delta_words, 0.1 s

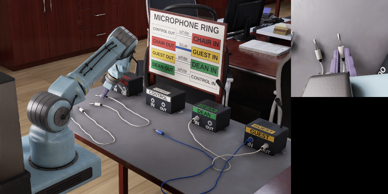R -187 785 1895, -45 89 13, 28 0 96, 12. Base. Camera 814, 1 39 92, 100 -1 0

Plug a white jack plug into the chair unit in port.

R left 1 up 38 away 2 cw 2 close 11
